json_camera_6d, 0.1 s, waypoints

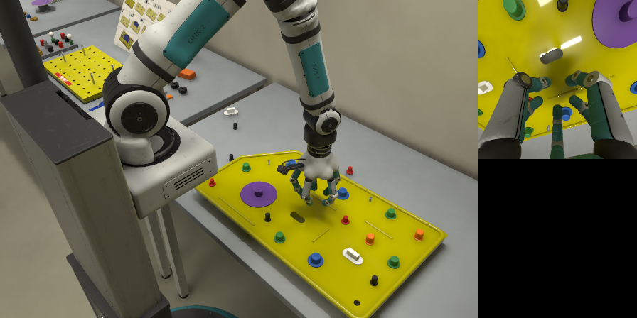R 208 95 1163, 6 77 63, 59 -53 60, 45, tips 0 -31 147, 33 -10 146, 18 24 146, -18 25 147, -33 -11 146. Base. Camera 885, -6 -77 -64
{"arm": {"position": [0.208, 0.095, 1.163], "rotation": [-0.803, -0.339, 0.490, 0.593, -0.533, 0.603], "gripper": 0.045, "thumb": [0.000, -0.031, 0.147], "index": [0.033, -0.010, 0.146], "middle": [0.018, 0.024, 0.146], "ring": [-0.018, 0.025, 0.147], "little": [-0.033, -0.011, 0.146]}, "base": [0.000, 0.000, 0.000]}

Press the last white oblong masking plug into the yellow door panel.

{"arm": {"position": [0.168, 0.038, 1.236], "rotation": [-0.879, -0.267, 0.395, 0.473, -0.581, 0.662], "gripper": 0.045, "thumb": [0.000, -0.031, 0.147], "index": [0.030, -0.009, 0.146], "middle": [0.017, 0.023, 0.147], "ring": [-0.018, 0.024, 0.146], "little": [-0.031, -0.010, 0.146]}, "base": [0.000, 0.000, 0.000]}
